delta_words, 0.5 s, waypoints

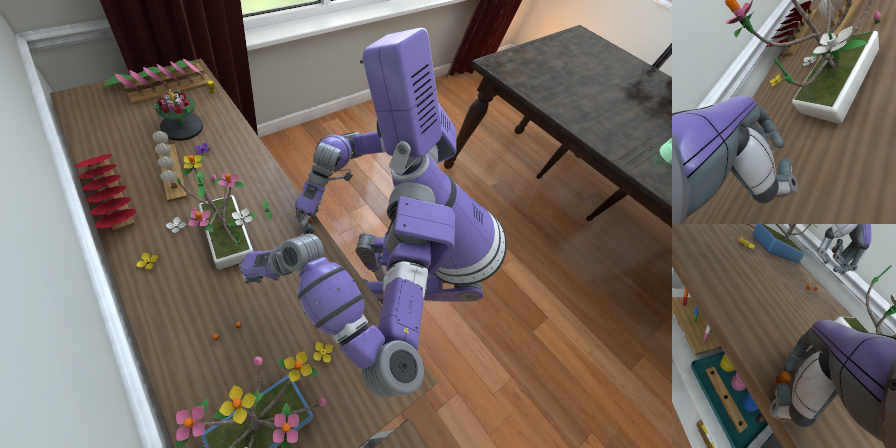R 10 924 628, -4 100 -8, -45 -9 -89, 9, tips 17 30 106, 17 65 108, 6 43 74, -10 40 66. L -104 822 378, 0 100 0, 99 0 -16, 9, tips 17 -30 106, 18 -64 107, 7 -43 74, -10 -41 66. Base. Camera 923, 9 83 56, 99 -11 0

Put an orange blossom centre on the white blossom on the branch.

R right 0 close 7t500504500i501496499m500501501r500500501 L right 0 open 1t500500500i500500501m500500499r500500500 B500500500
